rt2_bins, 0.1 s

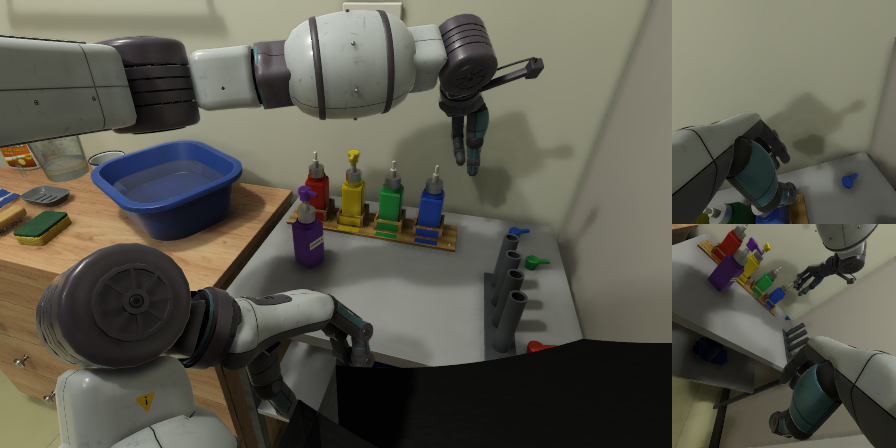R 377 -19 910, 0 -39 -92, 95 -29 12, 50, tips 22 23 154, 30 93 155, 6 93 154. L 903 -75 979, 5 -20 -98, -95 -32 2, 33, tips 21 -31 153, 30 -85 155, 6 -84 154. Base. Camera 163 -145 1306, 74 37 -57, 44 -90 -2

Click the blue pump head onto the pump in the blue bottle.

0 128 128 128 128 128 128 148 128 128 128 128 128 128 128 128 128 131 116 121 127 128 143 185 128 128 128 128 128 128 128 128 128 128 128 128
